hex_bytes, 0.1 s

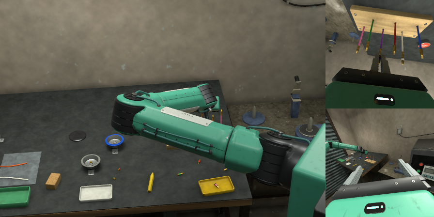R 754 887 1180, -65 7 76, 76 -4 65, 110. L 98 1139 1624, 1 72 69, -100 0 2, 7. Camera 1280, -2 57 82, 100 4 0

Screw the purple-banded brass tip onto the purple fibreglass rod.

80080080080080080000080A7FF8087F97F0806C33
